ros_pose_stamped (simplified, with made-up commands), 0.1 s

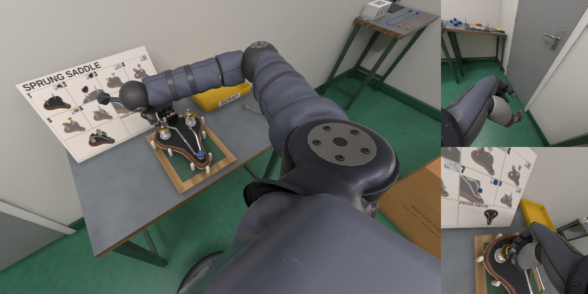R 565 -281 929, 0 1 -100, 60 -80 0, 5, tips 16 33 124, 16 61 126, 7 44 71, -10 40 63, -22 41 57. L 535 303 931, 68 -31 -67, -41 -91 0, 19, tips 15 -23 125, 15 -70 125, 7 -44 74, -10 -41 66, -21 -39 60. Base. Head -50 53. Camera 98 -56 1418, 38 -46 -80, -77 -64 0
right_pose: {position: {x: 0.5655, y: -0.2808, z: 0.9293}, orientation: {x: -0.949, y: -0.315, z: -0.003, w: 0.002}}
right_gripper: {position: 0.0048}
right_thumb: {thumb_x: 0.0158, thumb_y: 0.0327, thumb_z: 0.1241}
right_index: {index_x: 0.0157, index_y: 0.0612, index_z: 0.1259}
right_middle: {middle_x: 0.0066, middle_y: 0.0438, middle_z: 0.0714}
right_ring: {ring_x: -0.0095, ring_y: 0.0400, ring_z: 0.0627}
right_little: {little_x: -0.0218, little_y: 0.0410, little_z: 0.0571}
left_pose: {position: {x: 0.5354, y: 0.3029, z: 0.9309}, orientation: {x: 0.892, y: -0.193, z: 0.399, w: 0.087}}
left_gripper: {position: 0.0188}
left_thumb: {thumb_x: 0.0148, thumb_y: -0.0231, thumb_z: 0.1245}
left_index: {index_x: 0.0149, index_y: -0.0702, index_z: 0.1253}
left_middle: {middle_x: 0.0067, middle_y: -0.0437, middle_z: 0.0742}
left_ring: {ring_x: -0.0096, ring_y: -0.0407, ring_z: 0.0660}
left_little: {little_x: -0.0209, little_y: -0.0389, little_z: 0.0598}
base: {forward: 0.0000, left: 0.0000, turn_left: 0.000}
head: {pan: -0.873, tilt: 0.934}

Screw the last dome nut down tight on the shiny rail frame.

right_pose: {position: {x: 0.5653, y: -0.2807, z: 0.9295}, orientation: {x: -0.949, y: -0.315, z: -0.003, w: 0.003}}
right_gripper: {position: 0.0075}
right_thumb: {thumb_x: 0.0093, thumb_y: 0.0317, thumb_z: 0.1242}
right_index: {index_x: 0.0223, index_y: 0.0616, index_z: 0.1259}
right_middle: {middle_x: 0.0066, middle_y: 0.0437, middle_z: 0.0709}
right_little: {little_x: -0.0215, little_y: 0.0410, little_z: 0.0568}
left_gripper: {position: 0.0195}
left_thumb: {thumb_x: 0.0150, thumb_y: -0.0239, thumb_z: 0.1245}
left_index: {index_x: 0.0143, index_y: -0.0702, index_z: 0.1252}
left_middle: {middle_x: 0.0066, middle_y: -0.0437, middle_z: 0.0740}
left_little: {little_x: -0.0207, little_y: -0.0388, little_z: 0.0598}
head: {pan: -0.871, tilt: 0.934}
